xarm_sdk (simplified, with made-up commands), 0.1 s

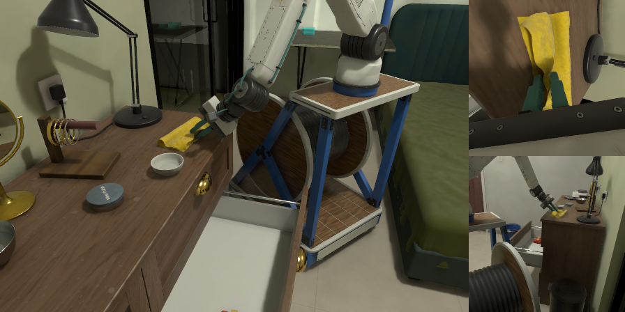R 196 -723 458, -62 -46 -64, -52 -38 77, 13. Camera 1008 -1122 912, -71 47 -52, 56 83 0
arm.set_servo_cartesian([196.2, -723.4, 457.7, 129.9, 0.0, -53.5])
arm.set_gripper_position(100)

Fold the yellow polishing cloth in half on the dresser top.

arm.set_servo_cartesian([198.3, -721.3, 461.5, 129.8, 0.0, -53.5])
